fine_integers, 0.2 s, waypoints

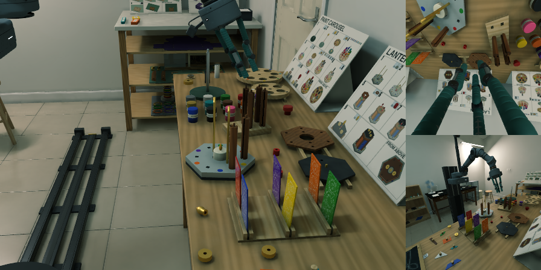R 789 23 1042, 43 -17 -89, -51 76 -39, 31. Base. Camera 564 -1033 1360, 9 90 -43, 100 -10 0
78926,2345,104167,-8692,26016,-4273,3098,0,0,0

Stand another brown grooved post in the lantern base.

80617,7201,103267,-11154,24554,-6437,3099,0,10,0
